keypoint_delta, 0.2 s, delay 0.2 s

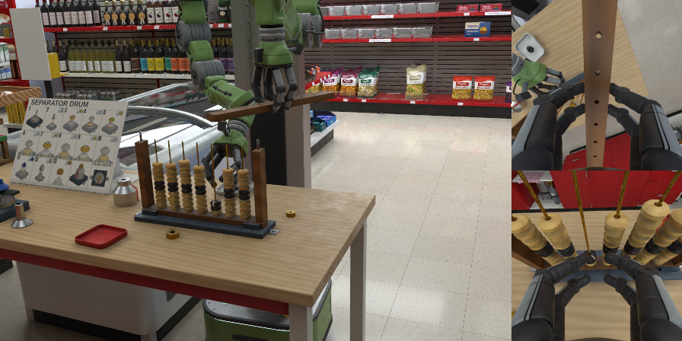R -121 466 1376, -31 64 -70, -91 0 41, 22, tips 19 -19 146, 18 19 145, -18 18 146, -18 -18 146. L 34 252 1295, 0 100 0, 59 0 -81, 27, tips 18 22 146, 18 -22 146, -18 -22 146, -18 22 146. Base. Camera 1372, -1 31 95, 100 5 0

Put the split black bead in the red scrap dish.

R509543484505500497497500501t500499501i500502501m500502501r500497501 L501499500490501513508501489t500476490i498533483m498531486r498470486 B500500500
